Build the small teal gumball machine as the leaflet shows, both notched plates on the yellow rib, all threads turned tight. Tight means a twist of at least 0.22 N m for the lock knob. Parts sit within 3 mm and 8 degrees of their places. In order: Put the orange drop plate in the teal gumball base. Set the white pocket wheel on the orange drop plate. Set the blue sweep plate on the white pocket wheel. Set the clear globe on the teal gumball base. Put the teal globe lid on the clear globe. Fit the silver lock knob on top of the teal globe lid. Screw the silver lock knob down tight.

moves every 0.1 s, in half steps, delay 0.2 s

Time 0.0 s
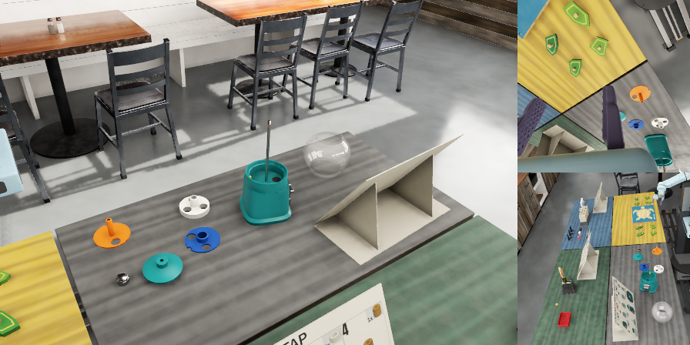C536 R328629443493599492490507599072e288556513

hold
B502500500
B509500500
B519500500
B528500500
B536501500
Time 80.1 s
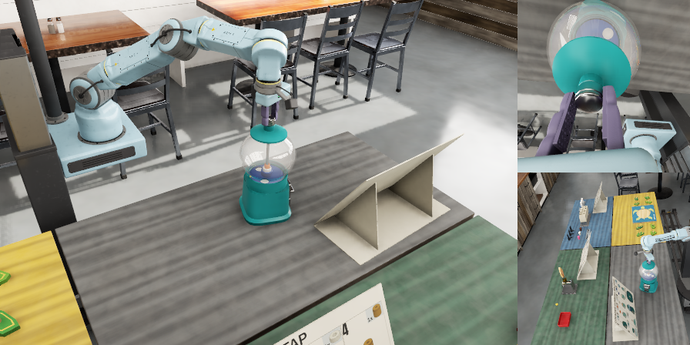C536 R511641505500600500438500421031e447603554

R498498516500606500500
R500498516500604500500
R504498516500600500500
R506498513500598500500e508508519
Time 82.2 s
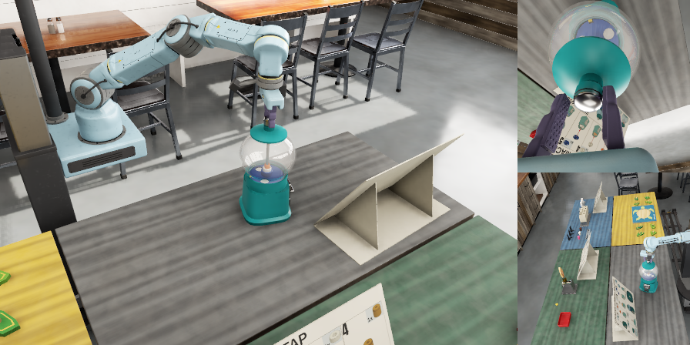C536 R511641512500600500473500596041e450603564

R489500489500406500500e482480486
R490500487500406500500e477476474
R494498485500404500500e483486478
R498500486500402500500
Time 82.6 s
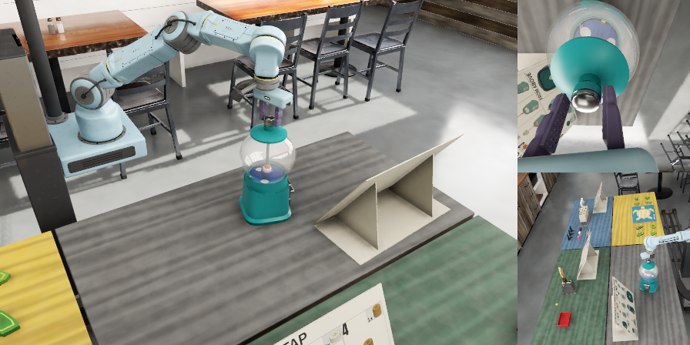C536 R509641511500600500420500560041e447600563

R500500486500400500500
R502500484500398500500
R504500483500396500500
R508502485502392500500
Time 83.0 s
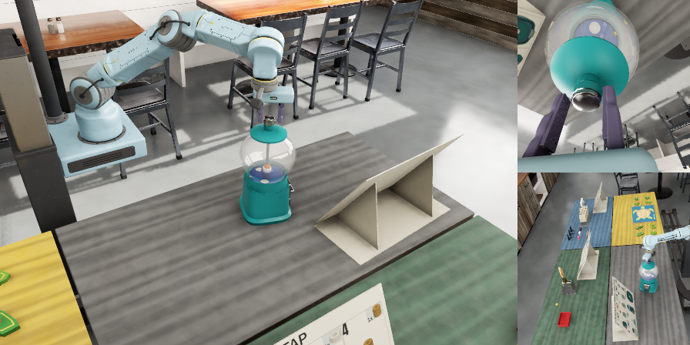C536 R508641508500600500400500500041e445598559

R513500489502390500500
R515500490500388500500
R515500492500386500500
R518500496500386500500
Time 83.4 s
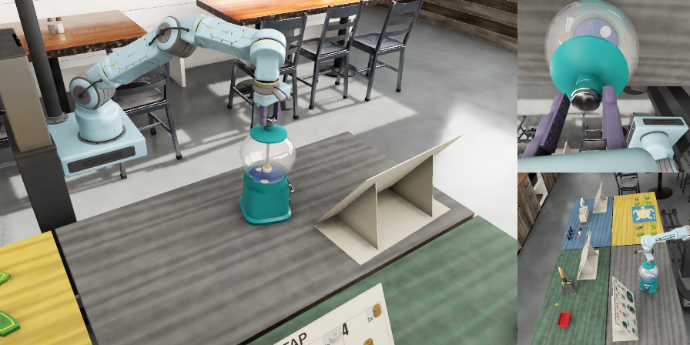C536 R510641504500600500438501421041e446602553

R518502500500388500500
R517502506500388500500
R515500508500388500500
R513500511500390500500
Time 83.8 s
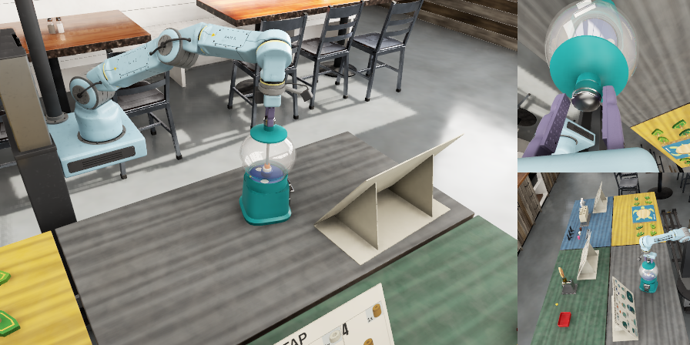C536 R514641504501600500520500402041e447608547

R510500513500394502500
R506500513500400502500
R506500513500404500500
R502500516500408500500
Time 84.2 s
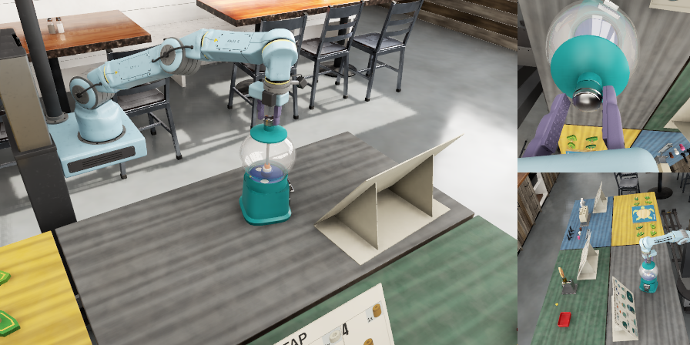C536 R517641506500600500586500448041e449612545

R500500516500410500500
R498500514500412500500e490470515
R495500513500414500500e485470514
R493498511500414500500e485472514
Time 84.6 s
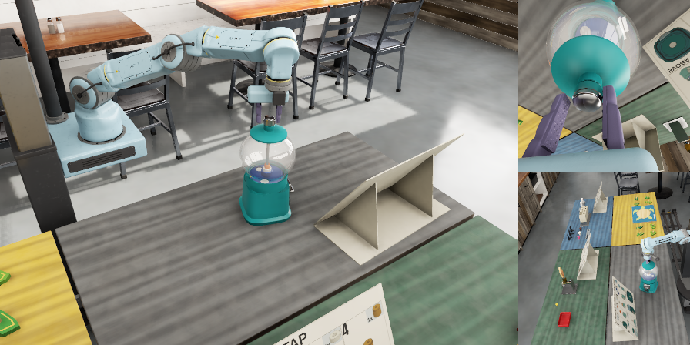C536 R517641509500600500599500516041e448609548

R491500511500412500500e483468508
R489500509500410500500e481468506
R488498503500416500500e480474504
R490500501500428500500e484482502
